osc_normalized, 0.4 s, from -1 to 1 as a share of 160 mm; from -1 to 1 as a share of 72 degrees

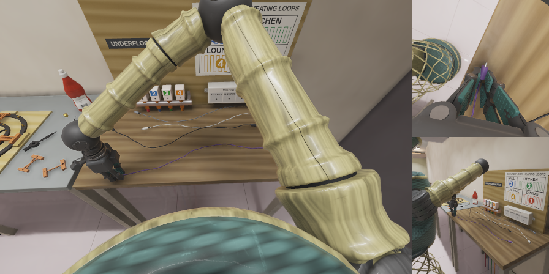R 497 255 18, 0 0 -100, 100 -1 0, 11. Base. Head -12 49. Camera 126 -17 596, 64 -14 -76, -22 -98 0

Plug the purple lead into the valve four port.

[0.154, -0.189, 0.217, 0.001, 0.000, -0.107, 1.00, 0.000, 0.000, 0.000, 0.000, 0.000]
